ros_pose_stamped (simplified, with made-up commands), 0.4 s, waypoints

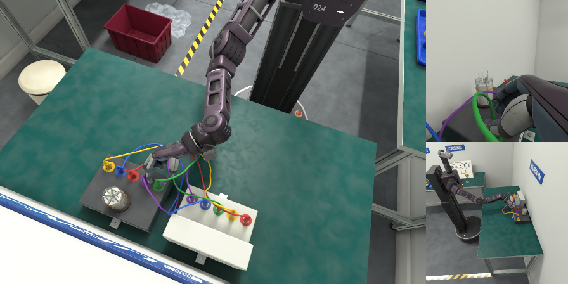R 716 -359 99, 73 -15 -66, 5 -96 28, 18, tips 13 24 104, 20 54 105, 5 54 105, -8 34 55, -18 33 50. Base. Camera 876 -210 713, -44 -5 -90, -23 97 6
pose: {position: {x: 0.7155, y: -0.3592, z: 0.0994}, orientation: {x: 0.908, y: 0.077, z: 0.394, w: 0.118}}
gripper: {position: 0.0175}
thumb: {thumb_x: 0.0126, thumb_y: 0.0242, thumb_z: 0.1043}
index: {index_x: 0.0197, index_y: 0.0542, index_z: 0.1053}
middle: {middle_x: 0.0049, middle_y: 0.0543, middle_z: 0.1049}
ring: {ring_x: -0.0084, ring_y: 0.0339, ring_z: 0.0555}
little: {little_x: -0.0179, little_y: 0.0328, little_z: 0.0502}
base: {forward: 0.0000, left: 0.0000, turn_left: 0.000}

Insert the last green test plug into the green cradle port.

pose: {position: {x: 0.7161, y: -0.3594, z: 0.1011}, orientation: {x: 0.911, y: 0.080, z: 0.385, w: 0.123}}
gripper: {position: 0.0183}
thumb: {thumb_x: 0.0121, thumb_y: 0.0242, thumb_z: 0.1044}
index: {index_x: 0.0200, index_y: 0.0542, index_z: 0.1055}
middle: {middle_x: 0.0051, middle_y: 0.0542, middle_z: 0.1053}
ring: {ring_x: -0.0084, ring_y: 0.0339, ring_z: 0.0558}
little: {little_x: -0.0177, little_y: 0.0328, little_z: 0.0502}
base: {forward: 0.0002, left: -0.0003, turn_left: 0.000}
